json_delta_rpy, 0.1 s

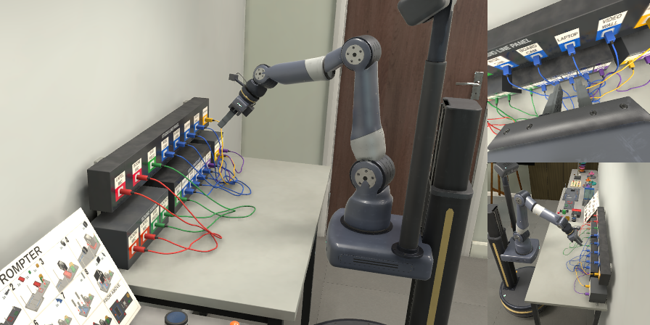R 576 -129 252, 64 2 -77, 2 -100 -1, 27. Base. Camera 92 1609 758, 21 -92 -34, -97 -24 3

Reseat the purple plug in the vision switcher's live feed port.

{"arm": {"position": {"x": 3.7, "y": -17.8, "z": -2.4}, "rotation": {"roll": 0.3, "pitch": 0.7, "yaw": 0.1}}}
